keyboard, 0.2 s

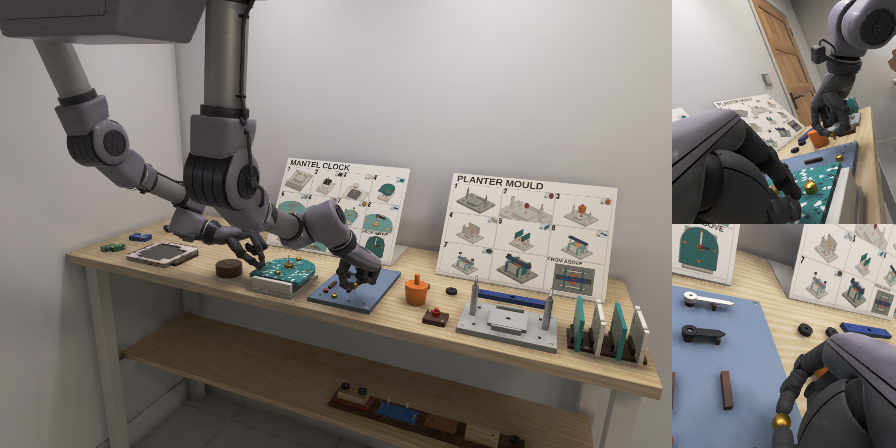R 58 466 1040, -7 99 13, 88 0 47, 3, tips 15 33 108, 22 57 109, 5 45 65, -12 43 57, -28 39 52. L -184 445 1136, 59 76 -26, -80 59 -11, 0, tips 15 -42 125, 21 -53 126, 5 -44 74, -11 -40 66, -27 -38 59. Base. Camera 511, 1 28 96, 100 -2 0

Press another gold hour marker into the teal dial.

R> a10 r3 w9 q8 x3 L> thumb 1 -8 -3 index -1 5 -3 middle 0 0 -1 ring 0 0 -2
